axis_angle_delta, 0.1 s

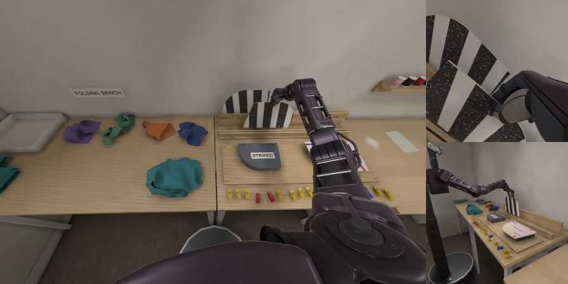R 622 -430 216, 12 -2 -99, 98 -15 13, 0, tips 12 35 104, 19 45 105, 6 44 105, -8 35 47, -18 35 42. Base. Head -12 53. Camera 124 -18 672, 58 -12 -80, -21 -98 0

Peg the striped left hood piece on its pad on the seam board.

position: -0.2 0.0 0.1; rotation: -0.67 0.16 0.73 1.4; thumb: 0.5 3.4 -2.1; index: -0.3 -1.7 -0.9; middle: -0.2 -1.9 -1.3; ring: 0.0 0.0 0.0; little: 0.0 0.0 0.0
base: 0.0 0.0 0.0
head: 0.1 0.0
